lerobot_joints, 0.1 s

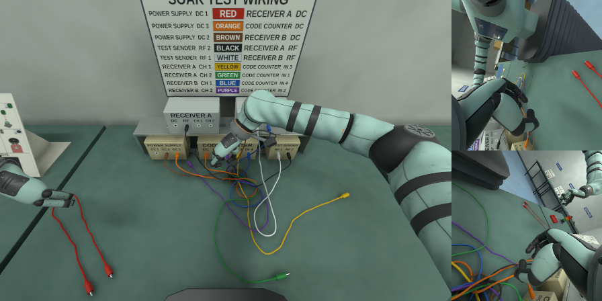R joints 85 38 -71 83 136 -75 -45, 486 7 131, 9 5 -99, -47 88 0, 8, tips 15 24 90, 15 54 92, 5 36 62. L joints 49 122 -58 122 -43 68 38, 333 353 201, 32 -12 -94, 34 94 0, 8, tips 15 -25 90, 14 -55 92, 5 -36 62. Torso joints 231. Base. Head 0 39. Camera 151 1 555, 68 0 -73, 0 -100 0
{"right_j1.pos": 84.7, "right_j2.pos": 38.3, "right_j3.pos": -71.2, "right_j4.pos": 83.0, "right_j5.pos": 135.7, "right_j6.pos": -75.2, "right_j7.pos": -45.3, "right_grip.pos": 10, "right_thumb_x.pos": 15.2, "right_thumb_y.pos": 24.4, "right_thumb_z.pos": 90.3, "right_index_x.pos": 14.5, "right_index_y.pos": 54.3, "right_index_z.pos": 91.7, "right_middle_x.pos": 5.3, "right_middle_y.pos": 36.0, "right_middle_z.pos": 61.7, "left_j1.pos": 49.2, "left_j2.pos": 121.6, "left_j3.pos": -58.0, "left_j4.pos": 122.0, "left_j5.pos": -43.3, "left_j6.pos": 68.0, "left_j7.pos": 37.7, "left_grip.pos": 10, "left_thumb_x.pos": 14.6, "left_thumb_y.pos": -24.7, "left_thumb_z.pos": 90.3, "left_index_x.pos": 14.5, "left_index_y.pos": -54.7, "left_index_z.pos": 91.7, "left_middle_x.pos": 5.3, "left_middle_y.pos": -36.5, "left_middle_z.pos": 62.5, "t1.pos": 230.7, "forward.pos": 0.0, "left.pos": 0.0, "turn_left.pos": 0.0, "pan.pos": 0.0, "tilt.pos": 39.0}

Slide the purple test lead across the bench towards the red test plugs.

{"right_j1.pos": 84.1, "right_j2.pos": 32.1, "right_j3.pos": -73.7, "right_j4.pos": 79.0, "right_j5.pos": 136.1, "right_j6.pos": -75.9, "right_j7.pos": -48.1, "right_grip.pos": 11, "right_thumb_x.pos": 15.2, "right_thumb_y.pos": 24.4, "right_thumb_z.pos": 90.3, "right_index_x.pos": 14.4, "right_index_y.pos": 54.2, "right_index_z.pos": 91.6, "right_middle_x.pos": 5.3, "right_middle_y.pos": 36.3, "right_middle_z.pos": 61.2, "left_j1.pos": 49.2, "left_j2.pos": 121.6, "left_j3.pos": -57.9, "left_j4.pos": 122.0, "left_j5.pos": -43.3, "left_j6.pos": 68.1, "left_j7.pos": 37.8, "left_grip.pos": 11, "left_thumb_x.pos": 14.4, "left_thumb_y.pos": -24.7, "left_thumb_z.pos": 90.3, "left_index_x.pos": 14.2, "left_index_y.pos": -54.4, "left_index_z.pos": 91.6, "left_middle_x.pos": 5.1, "left_middle_y.pos": -37.0, "left_middle_z.pos": 62.4, "t1.pos": 229.9, "forward.pos": -0.1, "left.pos": 0.0, "turn_left.pos": 0.0, "pan.pos": 0.0, "tilt.pos": 39.0}
